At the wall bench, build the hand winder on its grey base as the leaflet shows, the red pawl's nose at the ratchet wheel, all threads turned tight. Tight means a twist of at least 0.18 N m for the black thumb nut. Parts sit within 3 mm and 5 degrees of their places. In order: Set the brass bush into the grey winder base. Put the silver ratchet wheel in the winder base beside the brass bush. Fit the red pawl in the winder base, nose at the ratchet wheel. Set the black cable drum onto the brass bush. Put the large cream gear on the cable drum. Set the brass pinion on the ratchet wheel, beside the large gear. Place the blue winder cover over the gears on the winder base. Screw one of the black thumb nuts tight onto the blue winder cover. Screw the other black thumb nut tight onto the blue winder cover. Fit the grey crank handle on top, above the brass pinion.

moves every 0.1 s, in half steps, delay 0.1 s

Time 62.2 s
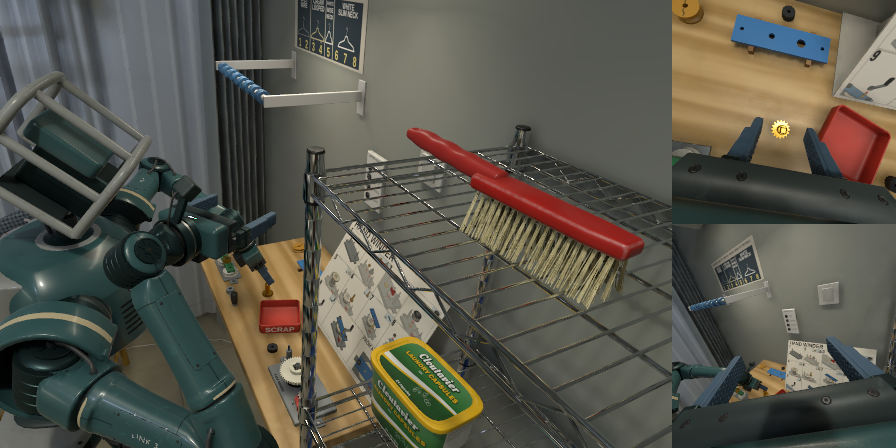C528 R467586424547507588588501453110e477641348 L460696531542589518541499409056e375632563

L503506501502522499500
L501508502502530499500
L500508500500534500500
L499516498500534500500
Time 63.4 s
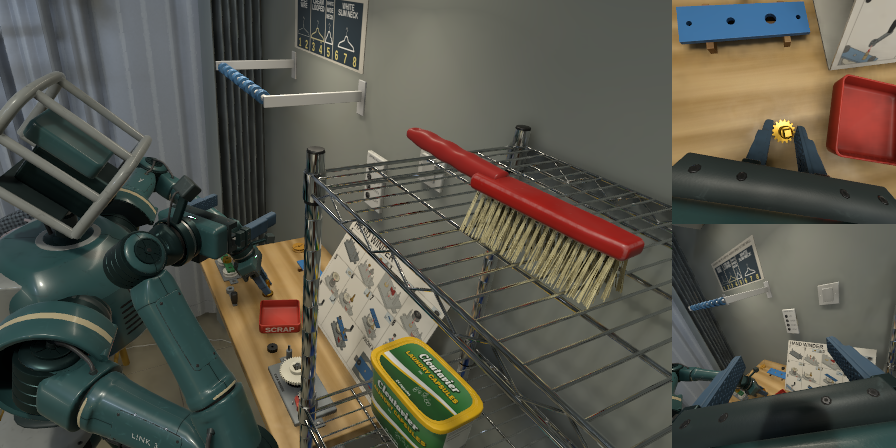C528 R467586424547507588588501453110e477641348 L460707531546589503507500400028e372632562

hold
hold
hold
hold
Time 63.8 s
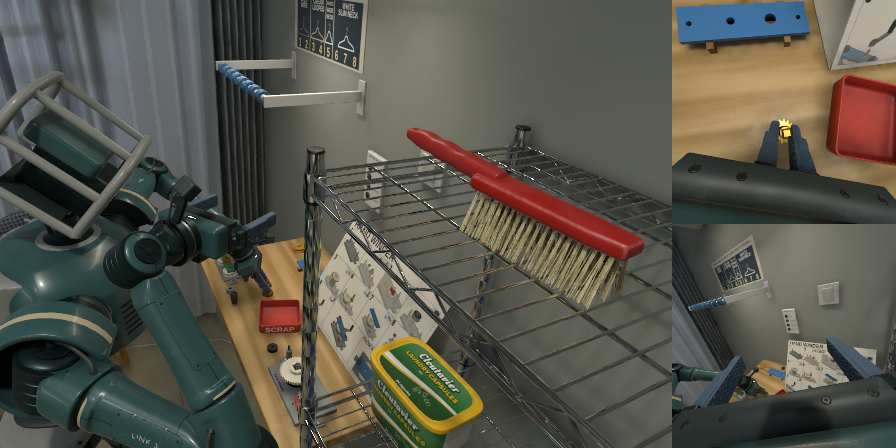C528 R467586424547507588588501453110e477641348 L460707531546589503507500400014e372632562

L500496500
L500476500
L500454500
L500448500
L499452498
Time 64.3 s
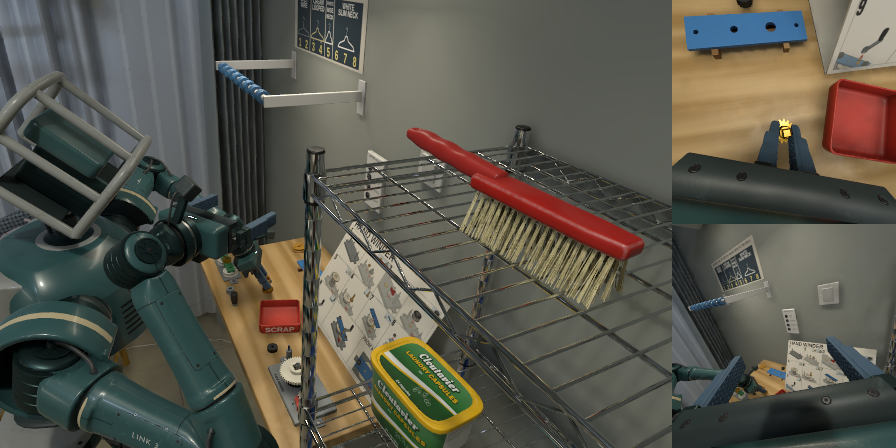C528 R467586424547507588588501453110e477641348 L460701531546589503507500400014e370631562

L500472500
hold
hold
hold
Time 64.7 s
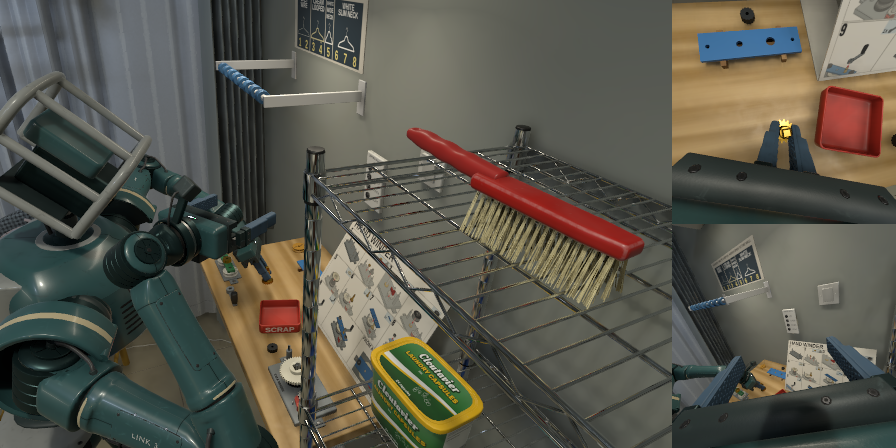C528 R467586425547507588588501453110e477641348 L460696531546589503507500400014e369630562

L509494470
L522488439
L533482417
L535482406e600514502
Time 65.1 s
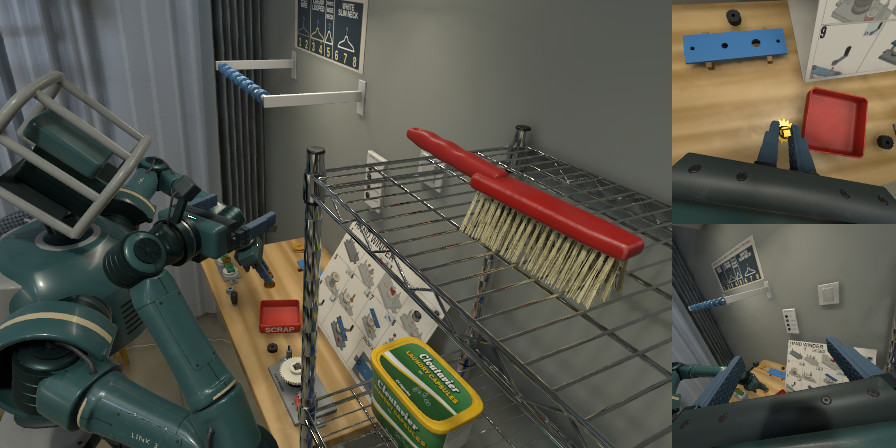C528 R467586425547507588588501453110e477641348 L464694522546589504507500400014e374632563

L535482401e611510496
L537482401
L535484401498502501500
L536484403
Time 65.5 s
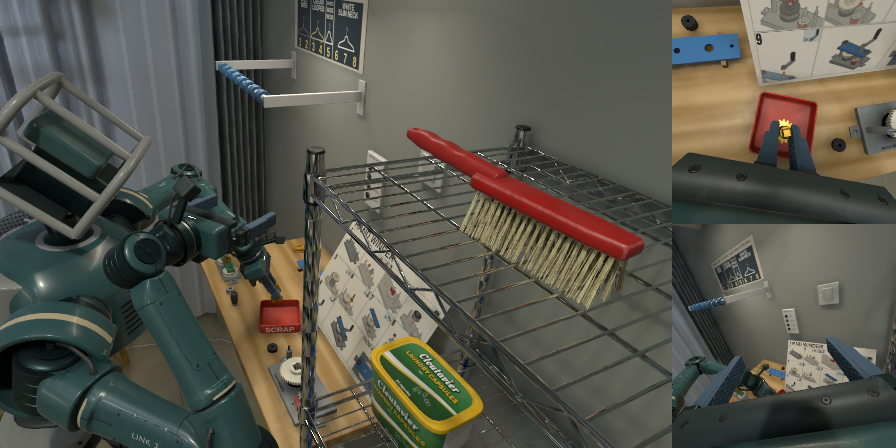C528 R467586424547507588588501453110e477641348 L472689499546588504507501400014e404636560

L537484401
L537484401
L535486401e606498431
L535486401
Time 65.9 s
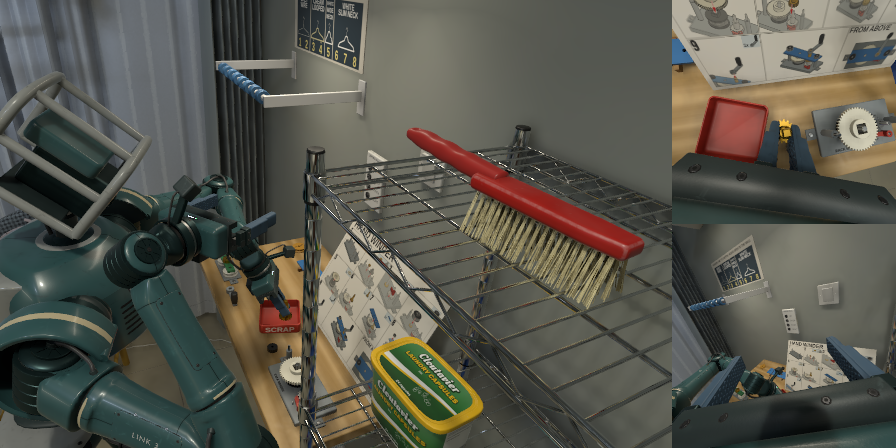C528 R467586425547507588588501453110e477641348 L480686477547588504506501400014e429637547

L536488403
L535490401501502502500
L535496401
L535500401
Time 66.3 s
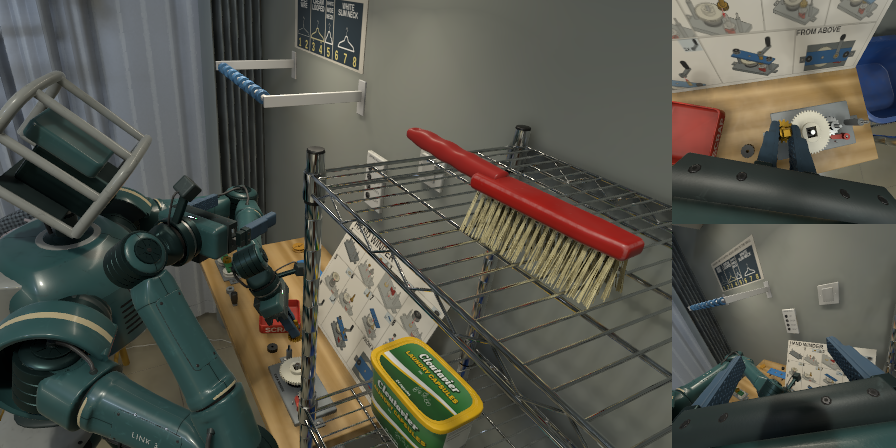C528 R467586425547507588588501453110e477641348 L487684459546589504506502400014e443637533

L535504401
L535508406
L525524434
L512540467e509514468
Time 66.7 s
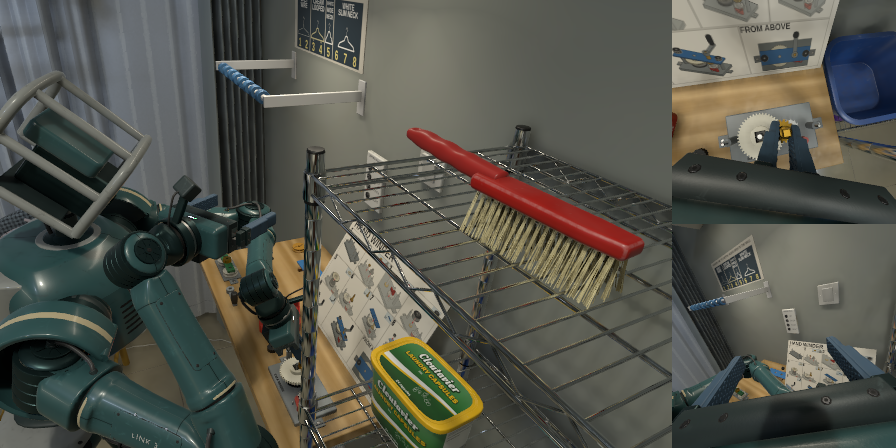C528 R467586424547507588588501453110e477641348 L495687437546589505506502400014e455639509

L504530490
hold
L500500500
L500500500
hold
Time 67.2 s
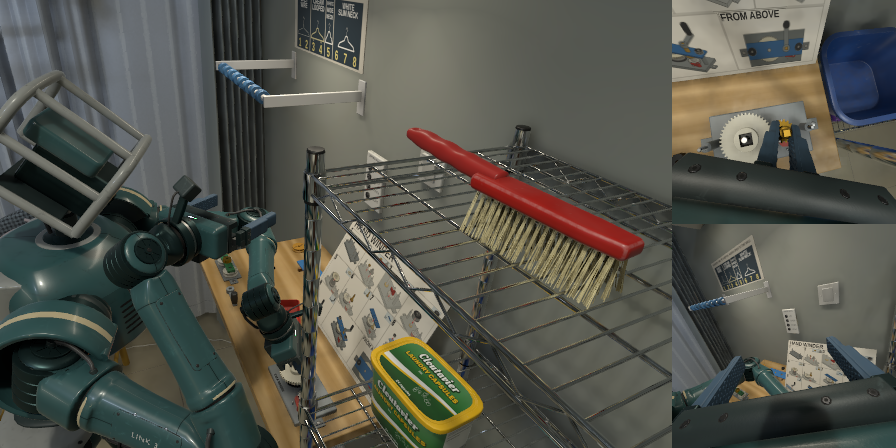C528 R467586424547507588588501453110e477641348 L495691435547588504506501400014e456641508

L497504499500498500500
L495508498
L497510497
L499510498501500502500
L500510500
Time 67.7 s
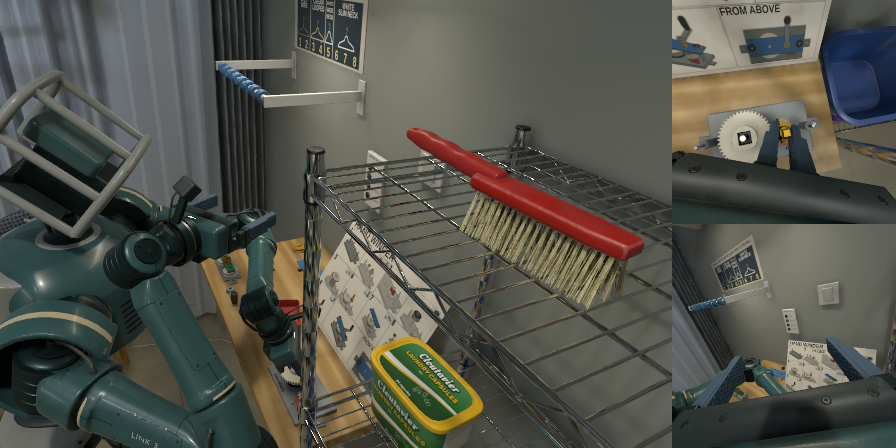C528 R467586424547507588588501453110e477641348 L495692435546588504506501400014e456642507

L500512500
hold
hold
hold
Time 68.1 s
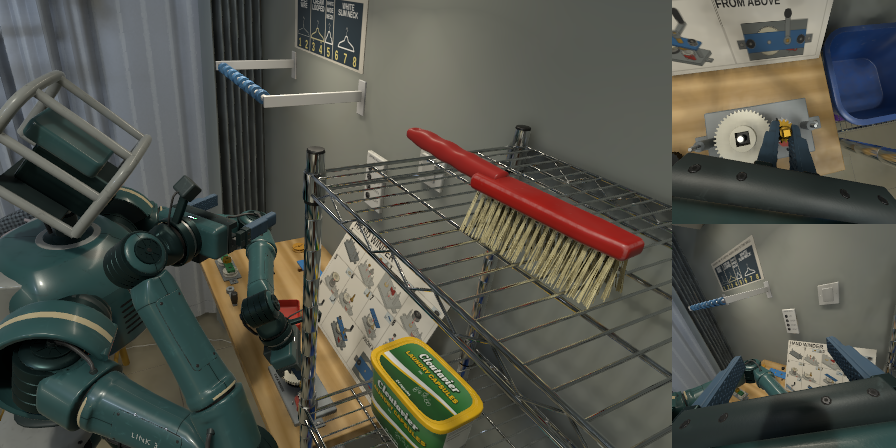C528 R467586424547507588588501453110e477641348 L495694435546589505506502400014e456643507

L498510501
L498520501
L498516501
hold
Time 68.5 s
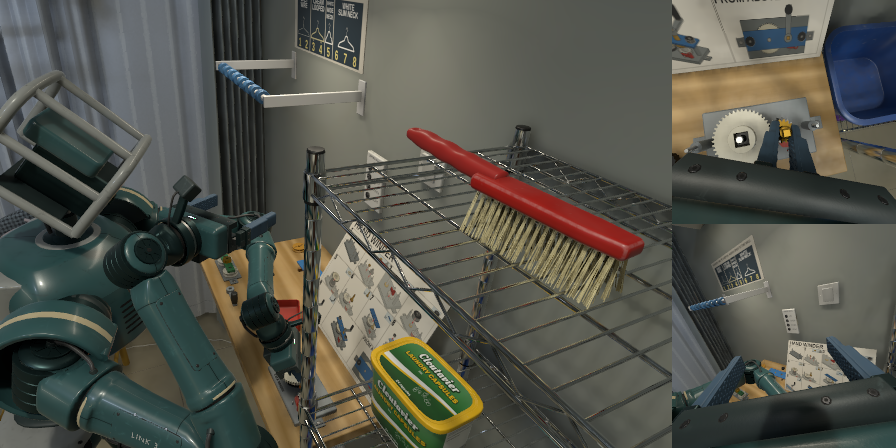C528 R467586424547507588588501453110e477641348 L495697435546589505506502400014e455644507

hold
L500504500498500501510
L500504500499500503509
hold
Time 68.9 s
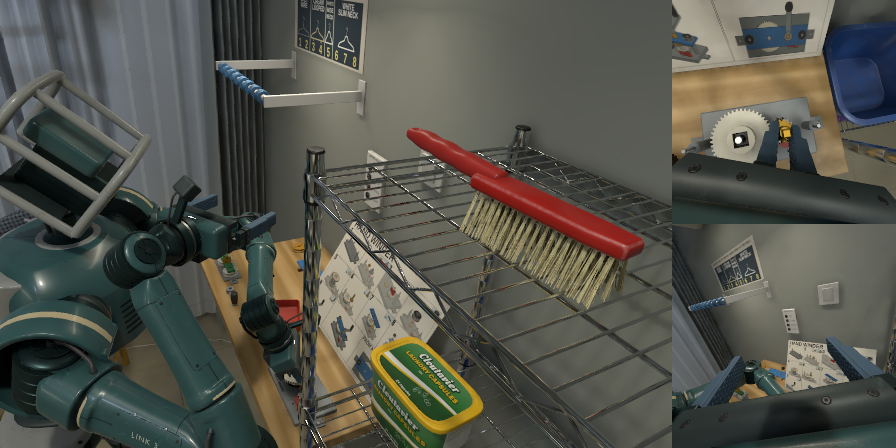C528 R467586424547507588588501453110e477641348 L494697435546589504506501400019e455644507

L500498500500500500500
L500484500
L500456500
L500434506500502500500
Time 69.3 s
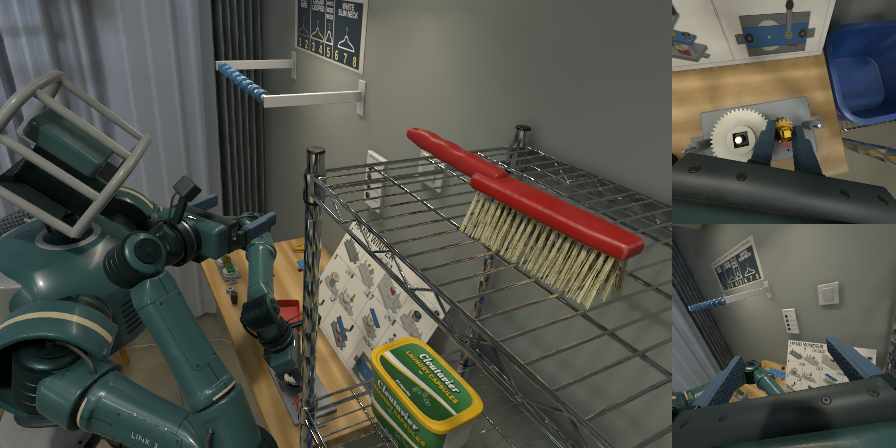C528 R467586425547507588588501453110e477641348 L495695435546589504506501400023e456642508

L499428520500506500500
L497444545500514500507
L493474578500524500500
L488496598500530500511
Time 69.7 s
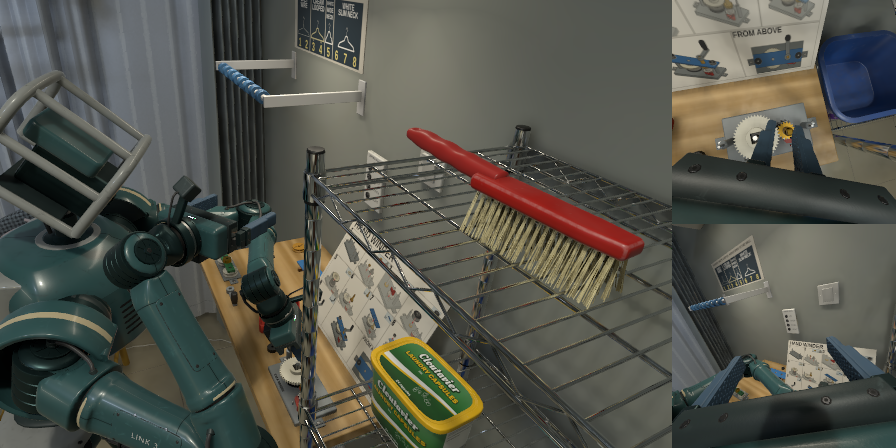C528 R467586424547507588588501453110e477641348 L494682440546589502501501400023e454637514

L482504603501532502500
L478506600501532502505
L474506599500534500500e407494601
L472508600500534500506e402492588
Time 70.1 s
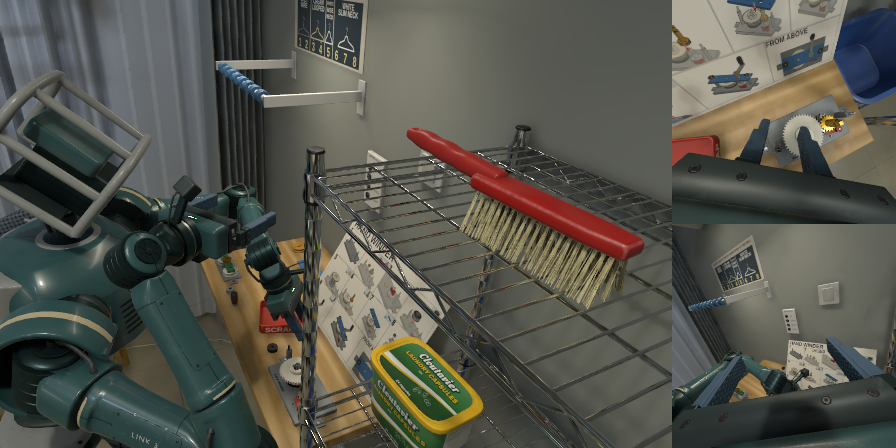C528 R467586424547507588588501453110e477641348 L491682461544589491478501403039e440637537

L472508600501532502500e397496577
L473510602501532502505e395496565
L476510600501532502500e400490552
L482510603501532502505
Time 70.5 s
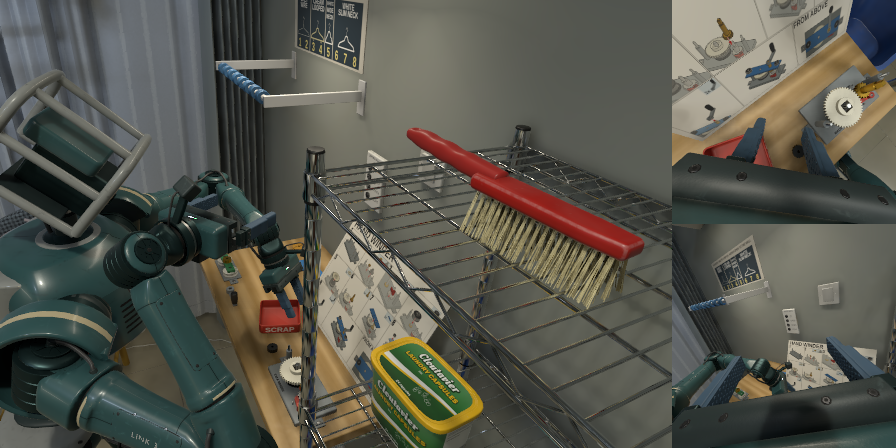C528 R467586424547507588588501453110e477641348 L484685486538590479451500413050e412635557

L487512605502532499500
L493514604502532499504
L499514604503532501500
L508514603503530501504
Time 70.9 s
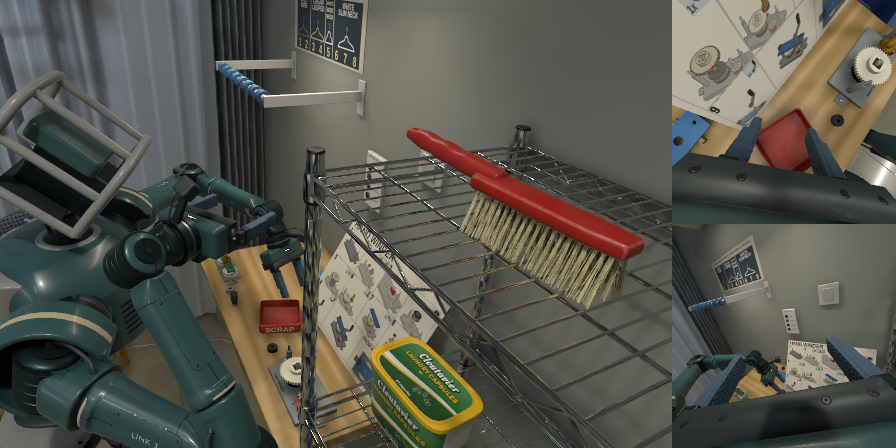C528 R467586424547507588588501453110e477641348 L482687506532590472434500425059e399634561

L515516604502528499500
L522516601502526499504
L528514599503526501500
L534516598503524501503
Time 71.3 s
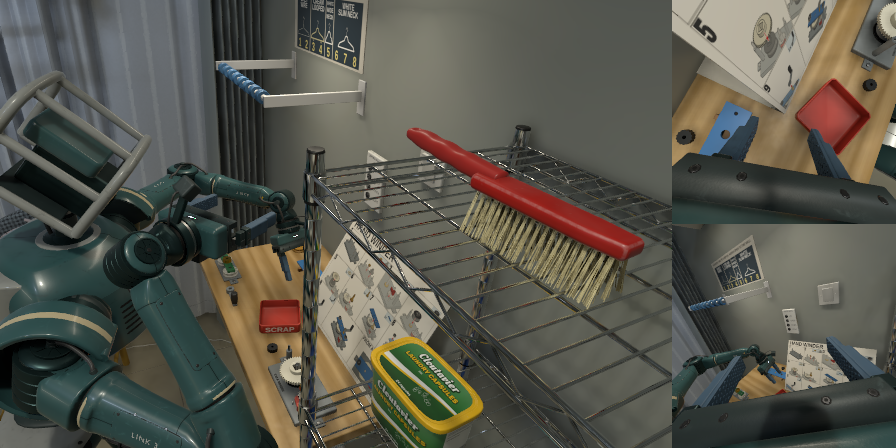C528 R467586425547507588588501453110e477641348 L485690528525591466420499440067e397635562

L540516598500522500500
L538522582500518500500
L529530560502514499500
L517528536504508500500
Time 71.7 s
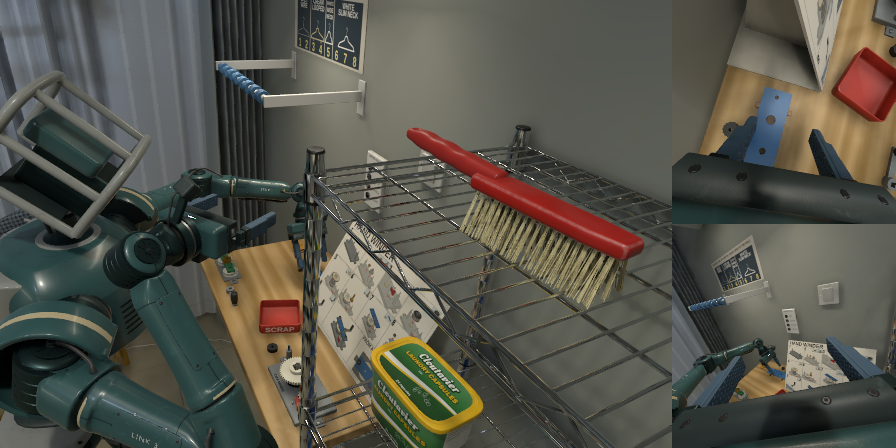C528 R467586425547507588588501453110e477641348 L494695549517591461411498455070e411639557

hold
L502504504502500499500
hold
hold
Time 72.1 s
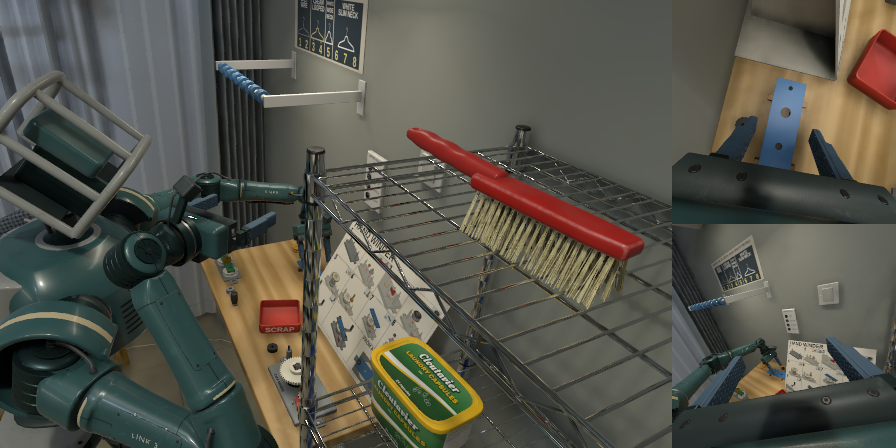C528 R467586424547507588588501453110e477641348 L495698552516591462409499458070e413639556

L500524500
L498548501
L498554501501500502500e508512494
L500546500
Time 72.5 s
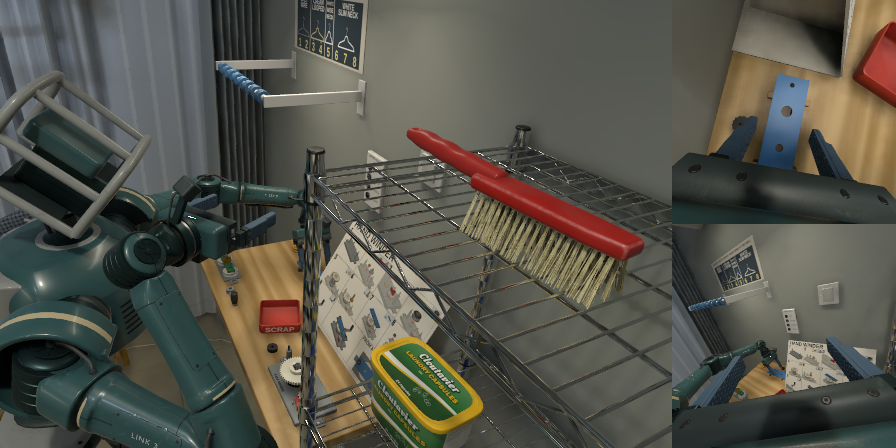C528 R467586424547507588588501453110e477641348 L495704553516591462409498458070e414642555

L500526500
hold
hold
L500498500500500500460
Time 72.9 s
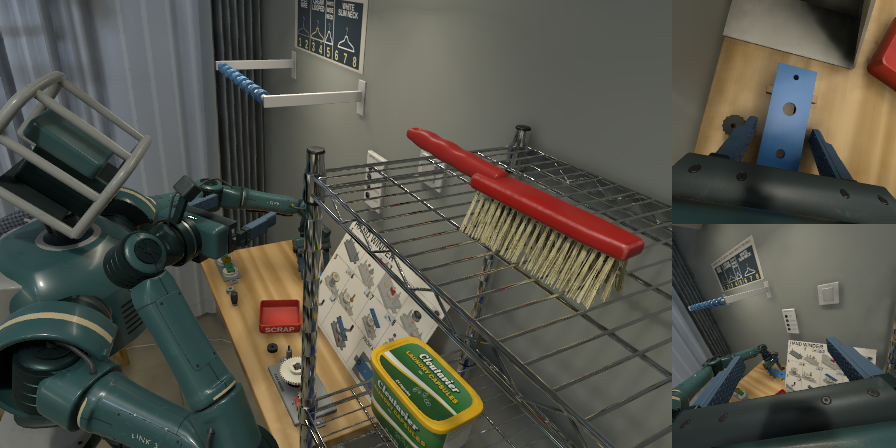C528 R467586425547507588588501453110e477641348 L495709552516591462409498458070e414643555

L500500500500500500460
L500500500500500500460
L500500500500500500460
L500500500500500500490
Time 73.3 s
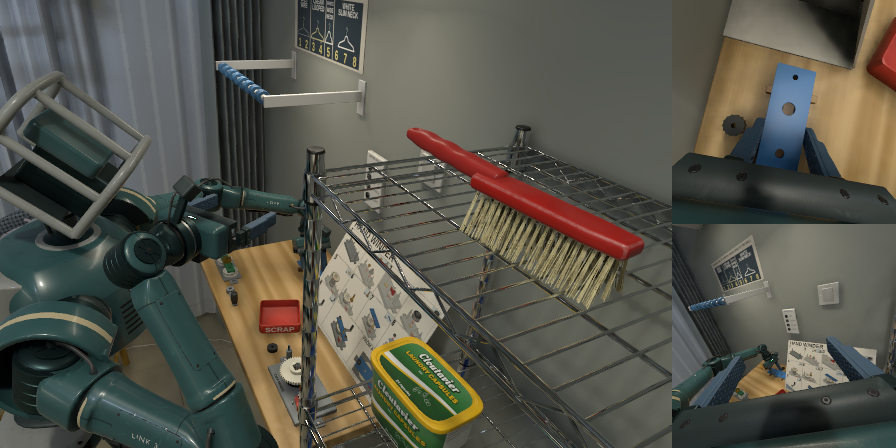C528 R467586424547507588588501453110e477641348 L495709552516591462409498458052e414643555

L500500500500500500490
L500496500500500500490
L500476500
L500454500
L502446499
